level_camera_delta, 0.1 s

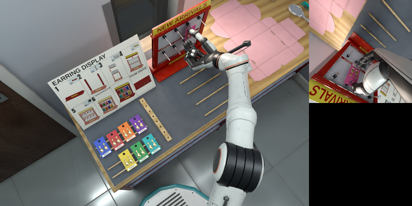R 163 861 641, -60 0 80, -2 100 -1, 70, tips 21 21 177, 33 112 178, 9 112 178, -14 57 94, -30 55 85. Base. Camera 1096, 0 93 36, 100 0 0

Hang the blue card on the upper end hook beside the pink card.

R506500492t500500500i500500500m500500500r500500500l501500500 B500500500
